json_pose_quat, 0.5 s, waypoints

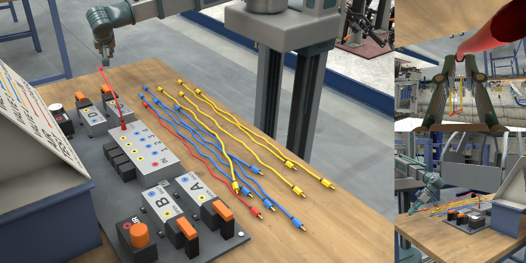R 628 -202 91, -23 -63 -74, 94 -34 0, 13. Camera 1053 1131 633, -43 -71 -55, -85 53 -3
{"arm": {"position": [0.628, -0.202, 0.091], "rotation": [0.206, 0.766, 0.534, -0.293], "gripper": 0.013}}

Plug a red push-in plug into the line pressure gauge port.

{"arm": {"position": [0.661, -0.140, 0.187], "rotation": [0.055, 0.856, 0.507, -0.085], "gripper": 0.000}}
